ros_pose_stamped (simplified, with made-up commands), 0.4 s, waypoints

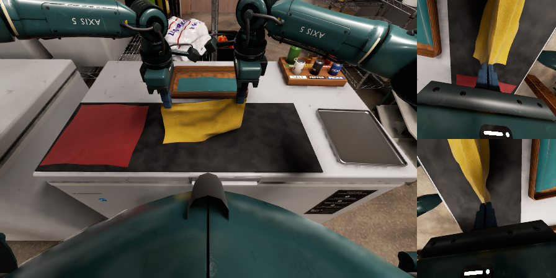R 501 -89 965, 0 0 -100, 100 -1 0, 2. L 505 117 944, 0 0 -100, -100 2 0, 2. Base. Head 0 52. Camera 104 0 1287, 61 0 -79, 0 -100 0
right_pose: {position: {x: 0.5006, y: -0.0891, z: 0.9652}, orientation: {x: -0.712, y: -0.702, z: 0.000, w: 0.002}}
right_gripper: {position: 0.0019}
left_pose: {position: {x: 0.5045, y: 0.1169, z: 0.9438}, orientation: {x: 0.701, y: -0.713, z: -0.001, w: 0.001}}
left_gripper: {position: 0.0019}
base: {forward: 0.0000, left: 0.0000, turn_left: 0.000}
head: {pan: -0.002, tilt: 0.909}

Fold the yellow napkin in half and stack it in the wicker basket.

right_pose: {position: {x: 0.5033, y: -0.0908, z: 0.9885}, orientation: {x: -0.712, y: -0.702, z: 0.000, w: 0.001}}
right_gripper: {position: 0.0000}
left_pose: {position: {x: 0.5037, y: 0.1172, z: 0.9772}, orientation: {x: 0.708, y: -0.706, z: 0.003, w: -0.002}}
left_gripper: {position: 0.0000}
base: {forward: 0.0001, left: 0.0000, turn_left: 0.000}
head: {pan: -0.001, tilt: 0.909}
